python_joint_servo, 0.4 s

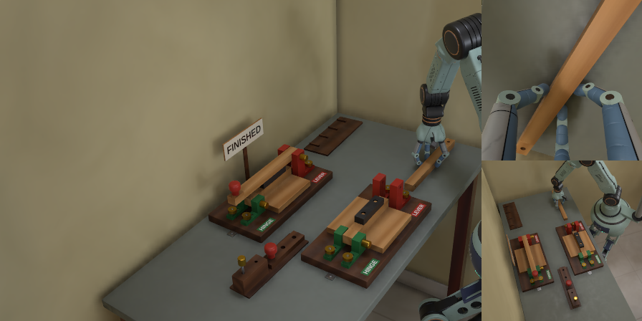R joints 71 22 123 19 33 -52, 105 -379 21, 0 0 -100, 82 -57 0, 39, tips 0 -31 147, 25 14 146, -20 12 147. Torso joints 181. Base. Camera 517 1391 1150, 11 -85 -52, -99 -7 -9
arm.servo_j([1.235, 0.377, 2.155, 0.329, 0.574, -0.902])
arm.gripper.move(0.039)
arm.move_thumb(0.000, -0.031, 0.147)
arm.move_index(0.025, 0.014, 0.146)
arm.move_middle(-0.020, 0.012, 0.147)
torso.move(0.181)
base.move(0.000, 0.000, 0.000)

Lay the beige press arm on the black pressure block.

arm.servo_j([1.237, 0.366, 2.155, 0.324, 0.585, -0.897])
arm.gripper.move(0.005)
arm.move_thumb(0.000, 0.005, 0.128)
arm.move_index(-0.012, -0.008, 0.124)
arm.move_middle(0.015, -0.009, 0.121)
